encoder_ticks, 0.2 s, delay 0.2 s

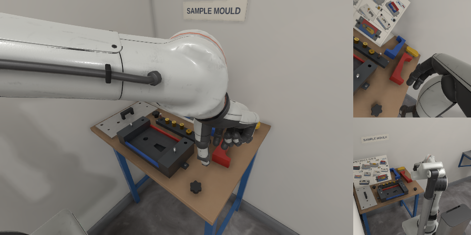R joints 28 -12 119 11 50 -55, 514 -155 188, -1 0 -100, 100 0 -1, 53, tips 21 26 177, 34 100 178, 9 101 178, -14 57 94, -30 56 85. Torso joints 386. Base. Camera 226 -292 525, 60 54 -59, 64 -77 -6
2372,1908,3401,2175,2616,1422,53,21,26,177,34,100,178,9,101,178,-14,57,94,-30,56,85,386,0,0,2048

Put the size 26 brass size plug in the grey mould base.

2242,1939,3410,2123,2515,1609,33,22,38,176,33,93,177,9,95,177,-14,57,92,-30,56,83,386,0,0,2048
